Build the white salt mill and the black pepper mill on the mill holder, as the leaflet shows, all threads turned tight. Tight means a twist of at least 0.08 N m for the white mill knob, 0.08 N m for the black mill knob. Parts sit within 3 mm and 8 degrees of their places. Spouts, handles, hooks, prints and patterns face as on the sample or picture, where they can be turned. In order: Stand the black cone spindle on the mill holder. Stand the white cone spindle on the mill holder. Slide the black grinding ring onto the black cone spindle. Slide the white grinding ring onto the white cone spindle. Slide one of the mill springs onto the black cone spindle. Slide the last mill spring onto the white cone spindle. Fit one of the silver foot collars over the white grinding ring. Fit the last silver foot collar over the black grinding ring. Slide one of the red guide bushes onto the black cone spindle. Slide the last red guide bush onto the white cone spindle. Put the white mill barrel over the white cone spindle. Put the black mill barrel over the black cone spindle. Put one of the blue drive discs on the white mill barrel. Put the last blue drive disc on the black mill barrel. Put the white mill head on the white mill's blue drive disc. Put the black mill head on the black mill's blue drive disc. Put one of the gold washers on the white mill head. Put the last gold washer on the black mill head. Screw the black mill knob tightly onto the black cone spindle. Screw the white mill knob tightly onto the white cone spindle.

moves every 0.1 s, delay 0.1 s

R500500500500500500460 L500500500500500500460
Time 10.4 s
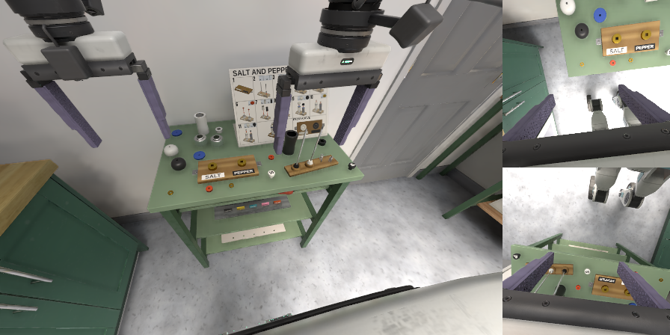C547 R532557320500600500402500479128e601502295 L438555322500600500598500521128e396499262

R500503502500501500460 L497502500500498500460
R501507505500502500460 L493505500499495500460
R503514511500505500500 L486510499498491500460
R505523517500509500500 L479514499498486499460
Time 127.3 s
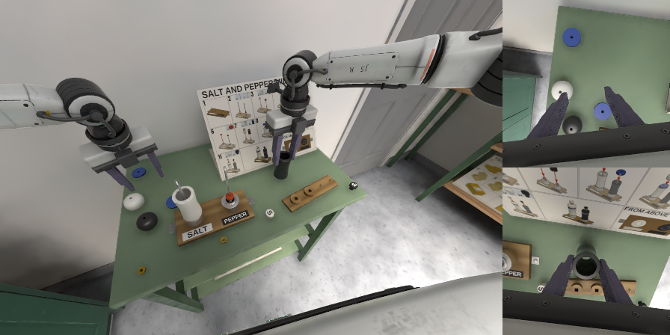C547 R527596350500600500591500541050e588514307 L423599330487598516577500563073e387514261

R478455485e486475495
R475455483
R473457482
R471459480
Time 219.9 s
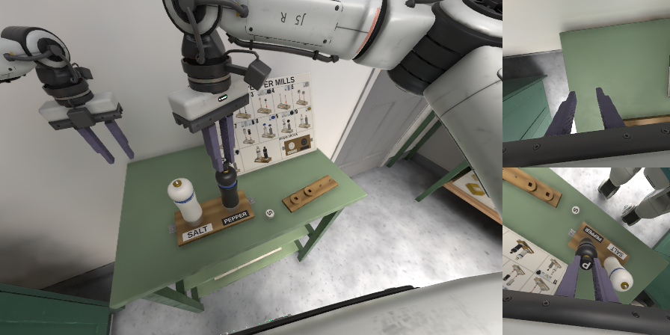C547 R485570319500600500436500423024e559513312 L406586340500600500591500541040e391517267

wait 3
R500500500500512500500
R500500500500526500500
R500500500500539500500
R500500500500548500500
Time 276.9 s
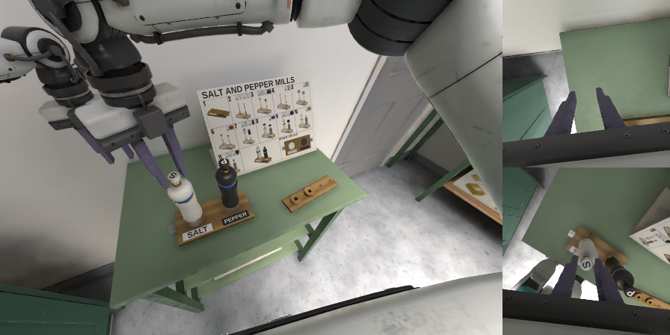C547 R460570308500600500558500581032e535499300 L406586340500600500591500541040e391518267

R500500500500447500500
R500500500500448500500e500507504
R500500500500448500500
R500500500500447500500
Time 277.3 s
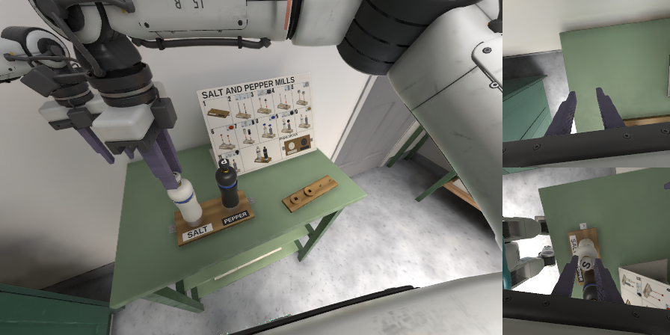C547 R460570308500600500481500598032e535503303 L406586340500600500591500541040e391518267

R500500500500447500500
R500500500500448500500
R500500500500448499500
R500500500500447500500
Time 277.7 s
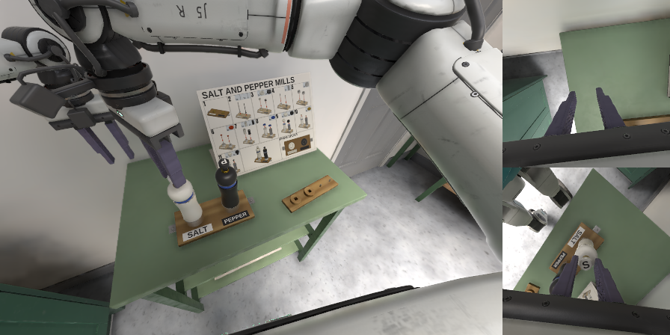C547 R460570308500600500416500554032e535508305 L406586340500600500591500541040e391518267

R500500499500447500500
R500500500500447500500
R500501500500447500500e498504501
R500500500500449500500
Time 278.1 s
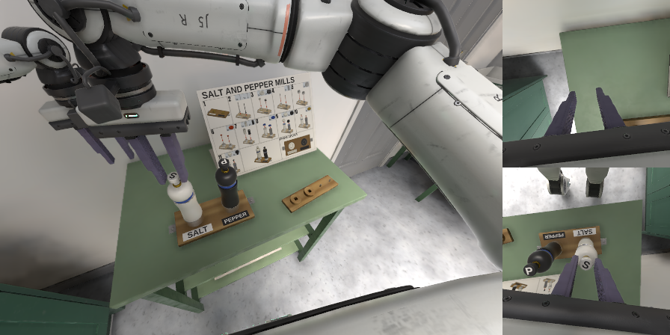C547 R460570308500600500403500477032e534512307 L406586340500600500591500541040e391518267

R500500500500458500500
R500500500500469500500
R500500500500483500500
R500500500500494500500
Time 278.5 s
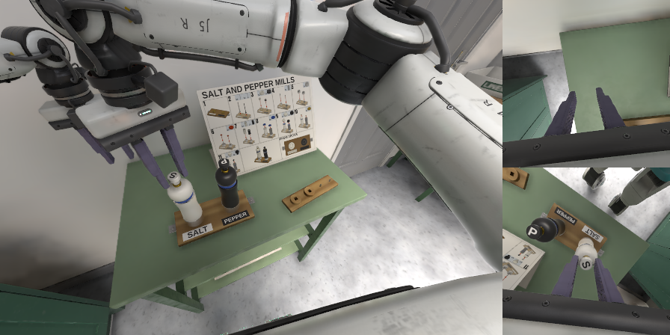C547 R460570308500600500432500426032e534514307 L406586340500600500591500541040e391518267

hold
R500500500501500500485
hold
hold
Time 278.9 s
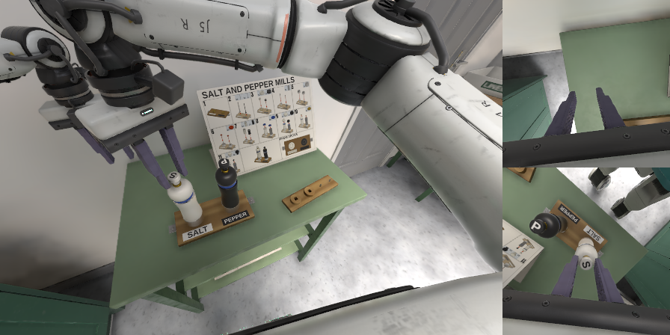C547 R460570308500600500440500420032e534514307 L406586340500600500591500541040e391517267

hold
hold
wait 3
R500500500500512500500
R500500500500526500500
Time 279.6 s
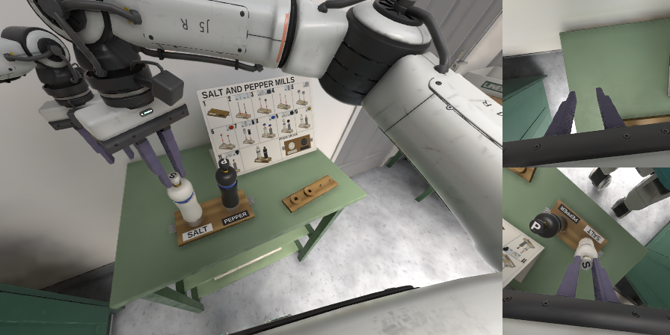C547 R460570308500600500440500420024e534514307 L406586340500600500591500541040e391518267

R500500500500538500500
R500500500499547500500
R500500500499551500500
R500500500500551500500
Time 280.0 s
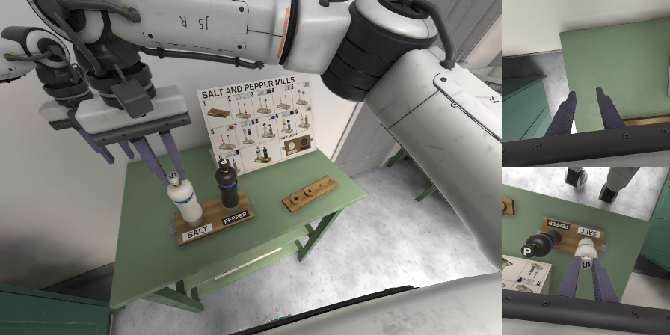C547 R460570308500600500411500454024e534512307 L406586340500600500591500541040e391518267

R500500499500551500500
R500500500500552500500e501489496
R500500500500552500500
R500500500500551500500
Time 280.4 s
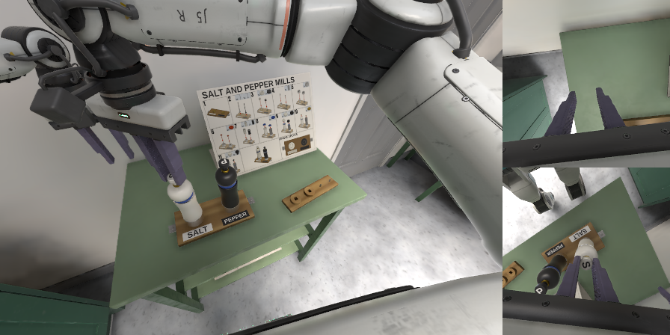C547 R460570308500600500408500539024e535508305 L406586340500600500591500541040e391517267

R500500500500551500500
R500500500500551500500
R500500500500552500500
R500500500500552500500e500488494
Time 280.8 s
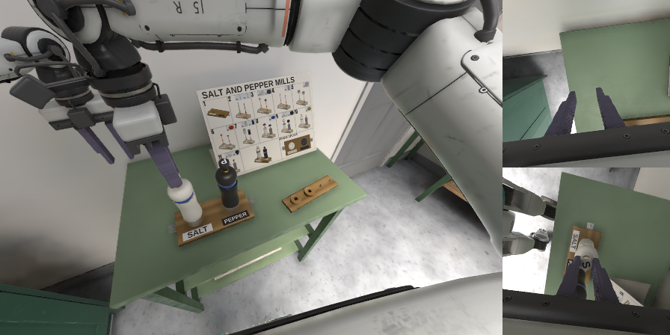C547 R460570308500600500454500589024e535505304 L406586340500600500591500541040e391518267

R500500500500551500500
R500500499500551500500
R500500500500552500500
R500500500500551500500
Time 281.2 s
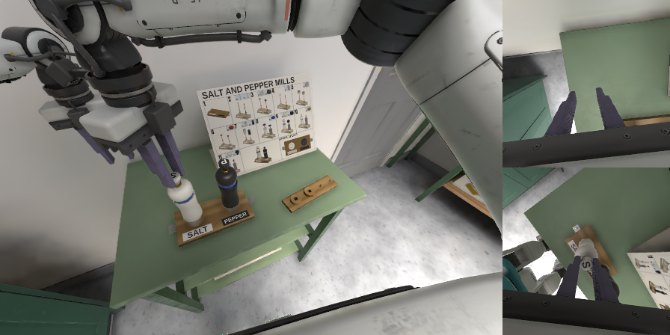C547 R460570308500600500531500595024e535500301 L406586340500600500591500541040e391518267

R500500500500551500500
R500500500500552500500e498487490
R500500500500552500500
R500500500500550500500
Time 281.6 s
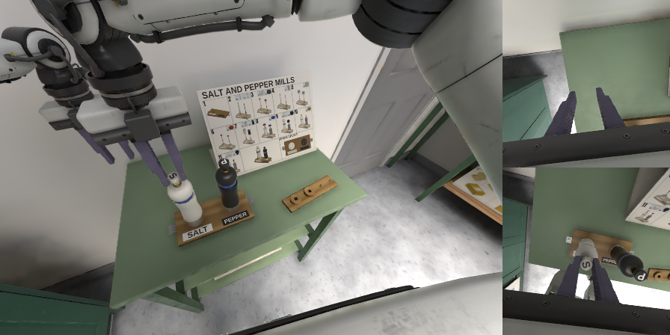C547 R460570308500600500589500545024e534495298 L406586340500600500591500541040e391518267

R500500500501542500500
R500500500501532500500
R500500500500518500500
hold
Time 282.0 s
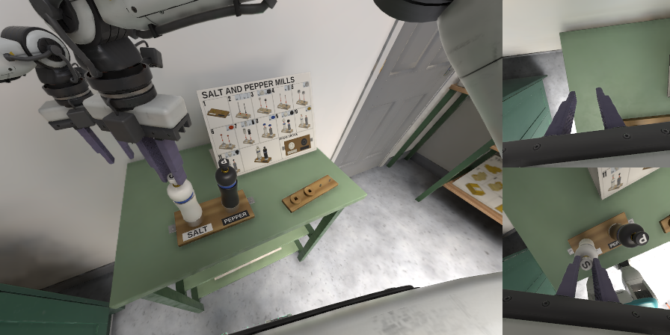C547 R460570308500600501597500475024e533491294 L406586340500600500591500541040e391518267

hold
hold
R500500500500500500524
hold
hold
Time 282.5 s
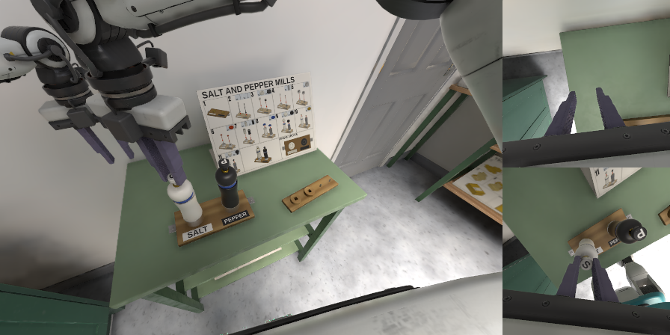C547 R460570308500600500595500470024e533491294 L406586340500600500591500541040e391517267

hold
hold
hold
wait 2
R500495500
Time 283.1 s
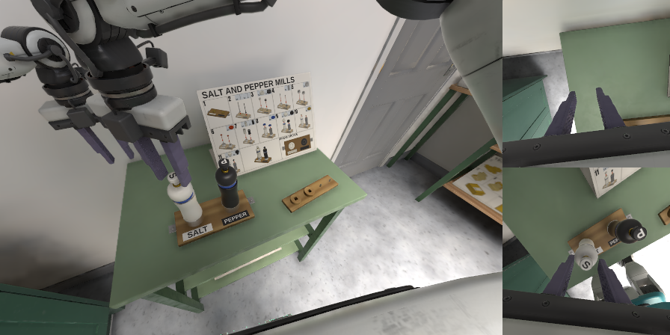C547 R460570308500600500595500470048e533491294 L406586340500600500591500541040e391517267

R500489500
R501479500
R503470500
R510464499
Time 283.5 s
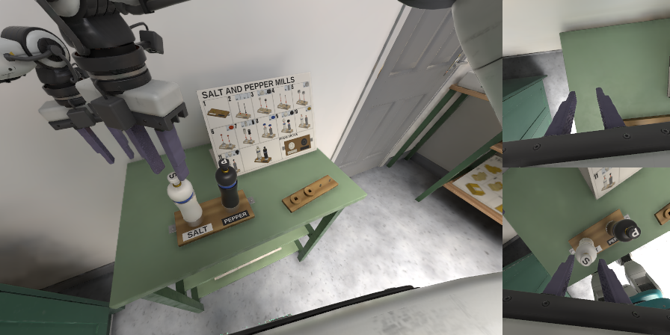C547 R460565308500600500595500470048e534489293 L406586340500600500591500541040e391517267

R518462498
R524464497
R526468497
R521473498
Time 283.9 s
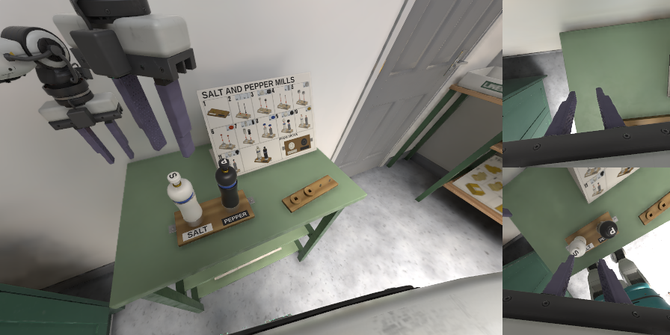C547 R467549307499600500595501470048e541483290 L406586340500600500591500541040e391518267

R514477499
R509484499
R505491499
R502496500
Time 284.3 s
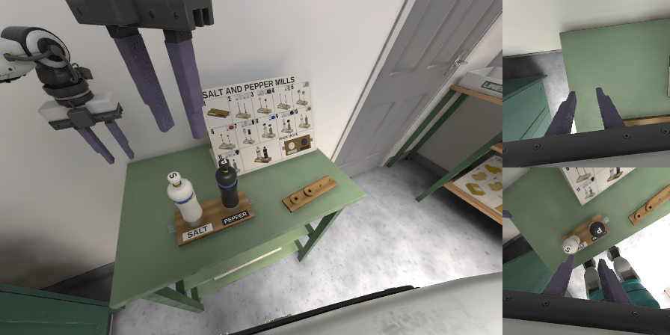C547 R475538306499600500595501470048e547479288 L406586340500600500591500541040e391518267

hold
hold
hold
hold
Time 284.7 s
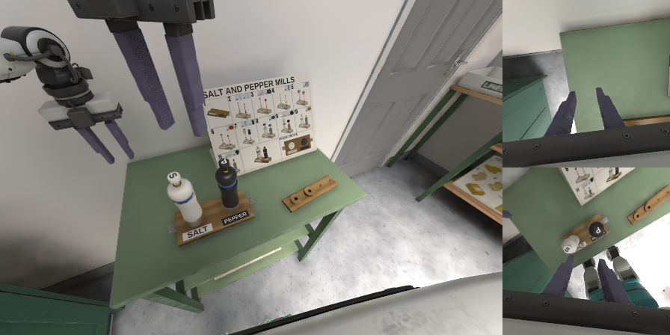C547 R475537306500600500595500470048e547479288 L406586340500600500591500541040e391518267

hold
hold
hold
hold
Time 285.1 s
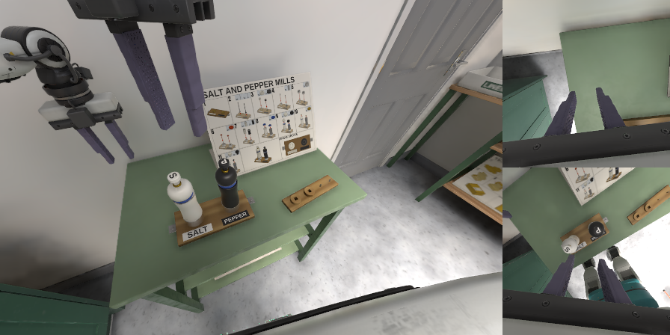C547 R475537306500600500595500470048e547479288 L406586340500600500591500541040e391517267

hold
hold
hold
hold
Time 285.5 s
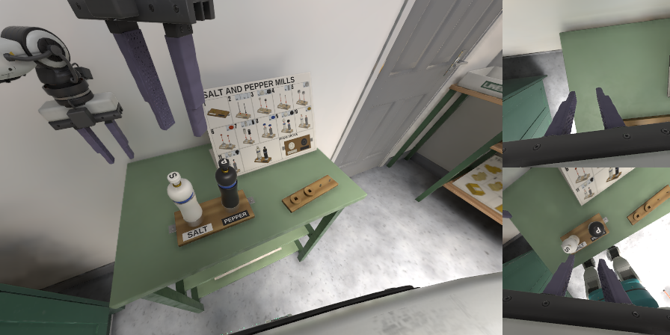C547 R475537306500600500595500470048e547479288 L406586340500600500591500541040e391517267

done
